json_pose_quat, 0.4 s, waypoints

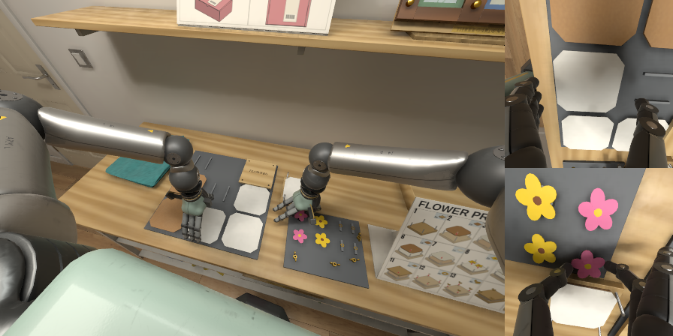R 505 -42 41, 1 -1 -100, -39 92 -1, 47, tips 0 -34 145, 23 99 132, 0 31 146, -23 97 134. L 360 297 73, 0 0 -100, 100 7 0, 126, tips 0 81 142, 23 -80 143, 0 -80 144, -23 -79 143. Base. Head 19 49. Camera 130 27 690, 62 21 -75, 32 -95 0
{"right": {"position": [0.505, -0.042, 0.041], "rotation": [0.003, -0.200, 0.980, -0.005], "gripper": 0.047, "thumb": [0.000, -0.034, 0.145], "index": [0.023, 0.099, 0.132], "middle": [0.000, 0.031, 0.146], "ring": [-0.023, 0.097, 0.134]}, "left": {"position": [0.360, 0.297, 0.073], "rotation": [0.001, -0.684, -0.730, 0.000], "gripper": 0.126, "thumb": [0.000, 0.081, 0.142], "index": [0.023, -0.080, 0.143], "middle": [0.000, -0.080, 0.144], "ring": [-0.023, -0.079, 0.143]}, "base": [0.000, 0.000, 0.000], "head": [0.329, 0.850]}

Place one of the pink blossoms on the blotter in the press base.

{"right": {"position": [0.524, -0.036, 0.091], "gripper": 0.033, "thumb": [0.000, -0.033, 0.145], "index": [0.023, 0.100, 0.132], "middle": [0.000, 0.028, 0.146], "ring": [-0.023, 0.099, 0.132]}, "left": {"position": [0.359, 0.297, 0.073], "thumb": [0.000, 0.082, 0.141], "index": [0.023, -0.079, 0.143], "ring": [-0.023, -0.080, 0.143]}}
